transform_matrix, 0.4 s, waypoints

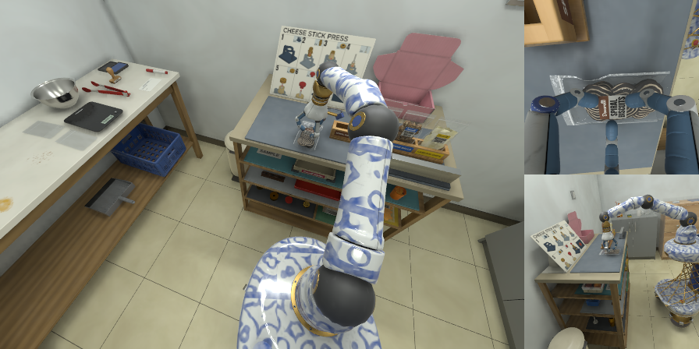R 667 -24 833, -2 5 -100, -62 79 5, 42, tips 0 -28 134, 25 14 134, -25 15 134. Base. Camera 12 154 1437, 58 2 -82, 4 -100 0
matrix: -0.788 -0.615 -0.021 0.667 -0.615 0.787 0.049 -0.024 -0.013 0.051 -0.999 0.833; gripper: 0.042; thumb: 0.000 -0.028 0.134; index: 0.025 0.014 0.134; middle: -0.025 0.015 0.134
base: 0.000 0.000 0.000

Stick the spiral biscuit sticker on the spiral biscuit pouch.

matrix: -0.788 -0.615 -0.021 0.667 -0.615 0.787 0.049 -0.024 -0.013 0.051 -0.999 0.834; gripper: 0.055; thumb: 0.000 -0.035 0.135; index: 0.030 0.018 0.136; middle: -0.030 0.018 0.136
